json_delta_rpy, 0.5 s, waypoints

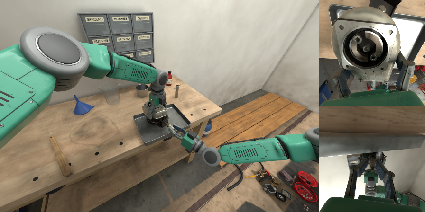R 513 -69 948, 70 71 -1, -70 69 19, 21. L 593 11 984, 0 0 -100, 70 -71 0, 102. Base. Head 0 40. Camera 124 2 1429, 76 0 -64, 0 -100 0

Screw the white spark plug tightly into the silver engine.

{"right": {"position": {"x": 0.3, "y": 0.6, "z": -0.6}, "rotation": {"roll": -54.5, "pitch": -39.2, "yaw": 21.0}}, "left": {"position": {"x": 0.8, "y": 0.7, "z": -1.0}, "rotation": {"roll": -0.2, "pitch": 0.0, "yaw": 0.1}, "grip": 0.78}, "base": {"forward": -0.1, "left": 0.0, "turn_left": 0.0}}
